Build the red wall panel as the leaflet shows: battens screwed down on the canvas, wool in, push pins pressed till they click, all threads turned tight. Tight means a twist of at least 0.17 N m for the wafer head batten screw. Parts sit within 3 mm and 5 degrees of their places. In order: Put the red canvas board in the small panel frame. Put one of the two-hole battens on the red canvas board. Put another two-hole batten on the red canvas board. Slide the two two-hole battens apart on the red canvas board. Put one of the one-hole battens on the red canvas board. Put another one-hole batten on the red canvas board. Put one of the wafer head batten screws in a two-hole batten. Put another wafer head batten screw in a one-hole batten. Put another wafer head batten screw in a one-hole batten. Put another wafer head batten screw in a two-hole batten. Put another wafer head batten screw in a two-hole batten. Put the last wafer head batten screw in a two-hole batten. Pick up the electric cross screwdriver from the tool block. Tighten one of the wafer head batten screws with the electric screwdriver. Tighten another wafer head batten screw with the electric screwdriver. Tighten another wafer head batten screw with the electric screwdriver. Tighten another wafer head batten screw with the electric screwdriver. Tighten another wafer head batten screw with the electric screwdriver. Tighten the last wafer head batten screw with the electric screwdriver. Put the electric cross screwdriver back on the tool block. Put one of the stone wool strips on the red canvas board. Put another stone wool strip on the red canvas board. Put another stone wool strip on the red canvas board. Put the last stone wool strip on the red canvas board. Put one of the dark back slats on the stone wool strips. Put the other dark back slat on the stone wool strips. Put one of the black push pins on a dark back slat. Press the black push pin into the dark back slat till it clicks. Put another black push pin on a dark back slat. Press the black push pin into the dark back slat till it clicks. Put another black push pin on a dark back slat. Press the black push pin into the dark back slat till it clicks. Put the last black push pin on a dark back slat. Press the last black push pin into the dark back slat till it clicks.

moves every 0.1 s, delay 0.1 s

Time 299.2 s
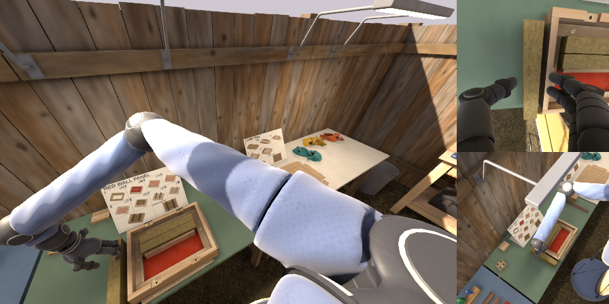C537 R369693307512599507587486548058t500459676i515539678m485539678e443556344

hold
hold
hold
hold
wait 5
R505503495t500502500i500499500m500499500
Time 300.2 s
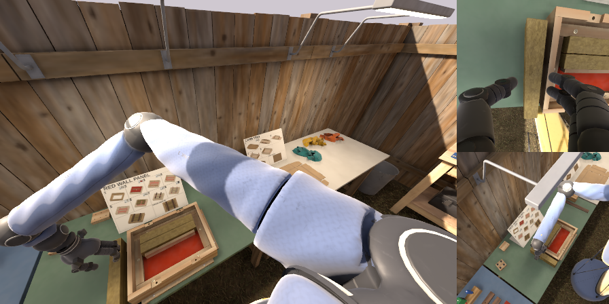C537 R369693307512599507587486548058t500459676i515539678m485539678e443556344

R509508491t500506499i500496499m500496499
R510517490t500502500i500498500m500498500
R509524492t500499500i500500501m500500501
R507526496i500501501m500501501
R505524500i500501500m500501500
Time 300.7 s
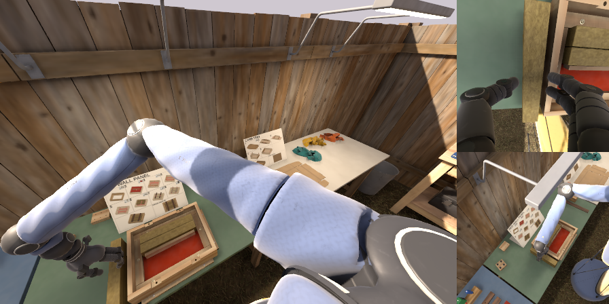C537 R373703303512599507587486548055t500461676i515538678m485538678e443563344

R504519501
R503513500
R502508500
R501505500
hold
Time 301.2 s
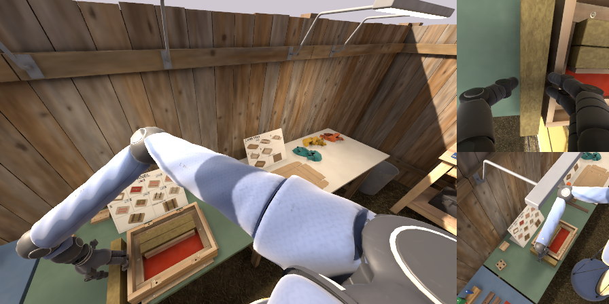C537 R374710304512599507587486548056t500460676i515539678m485539678e443568344

hold
hold
Rt500504500i500495500m500495500
hold
Rt500504500i500495500m500495500
Rt500504500i500495500m500495500
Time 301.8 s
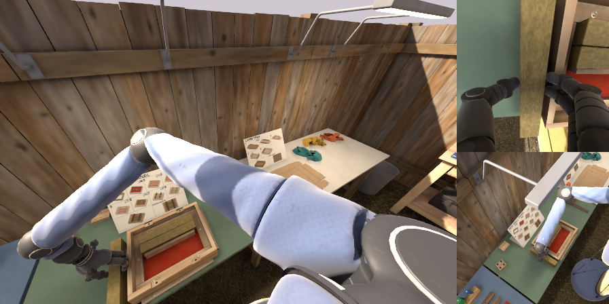C537 R374710304512599507587486548047t500464676i515534678m485534678e443568344

Rt500499500i500495500m500495500
Ri500499500m500499500
Rt500504499i500498499m500498499
Rt500510498i500495499m500495499
Rt500513498i500491498m500491498
hold
Ri500490498m500490498
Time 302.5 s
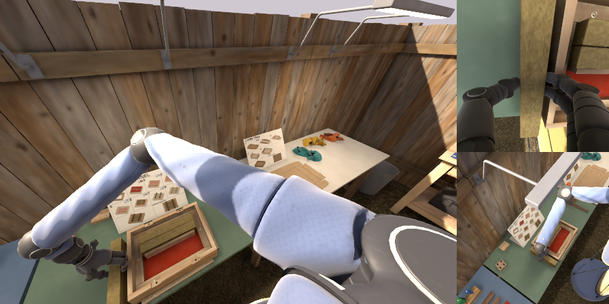C537 R374710304512599507587486548043t500466676i515531678m485531678e443568344

Rt500511497
hold
hold
R500490499
R501480499
R505467502
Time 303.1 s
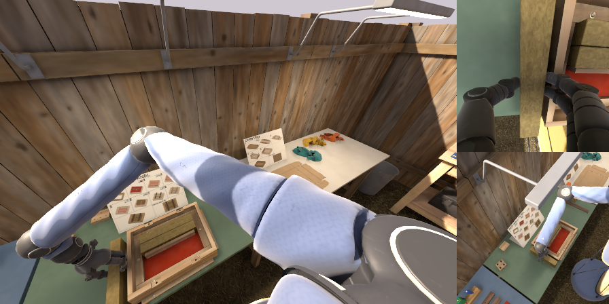C537 R374706304512599507587486548043t500465676i515531678m485531678e444565345

R513462507
R530472518500505500500
R545488526500512500500e537491538
R542497525500521501500
R532499519500529501500
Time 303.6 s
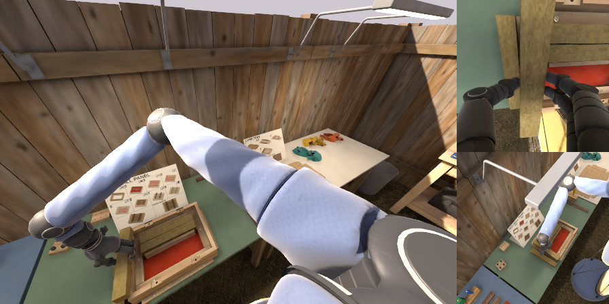C537 R389696313511599505594487532043t500465676i515531678m485531678e458557360

R523500513499533501500
R520499511499534501500
R520499511500535501500
R520499511500534501500e528502519
R521500512499534500500e526494517
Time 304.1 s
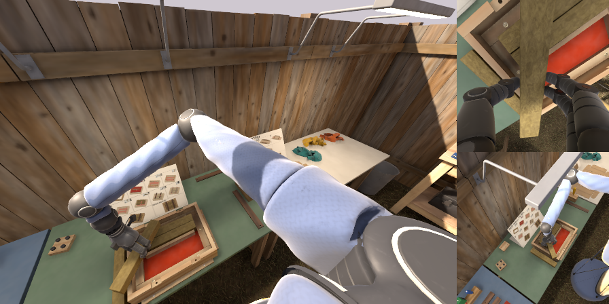C537 R400696320510600498595490471043t500465676i515531678m485531678e475563373

R520499511499533499500e526501516
R520499511499534499500e532512518
R520499512498533499500e534513518
R526499516498531499500e542512520
R532499518499527499500
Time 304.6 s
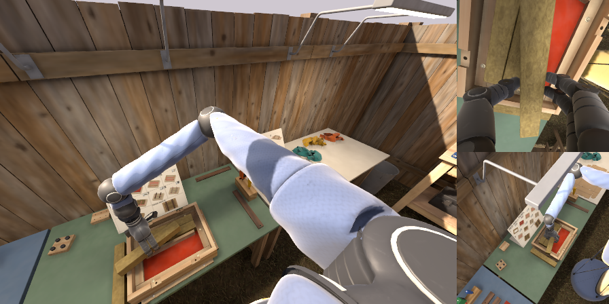C537 R412696327507599490562488422043t500465676i515531678m485531678e492566382

R535500520499517499500
R534502519499507499500
R524507513
R513513507
R504513502
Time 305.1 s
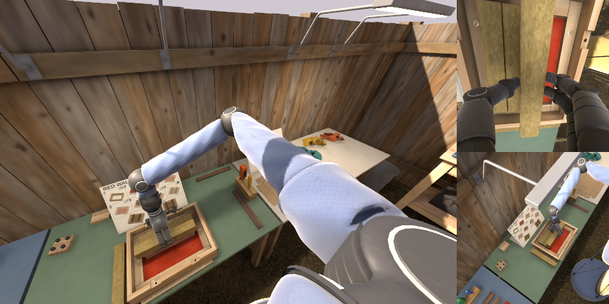C537 R425699335506599488548486414043t500465676i515531678m485531678e508570388

R500507500
R499502499
hold
hold
hold
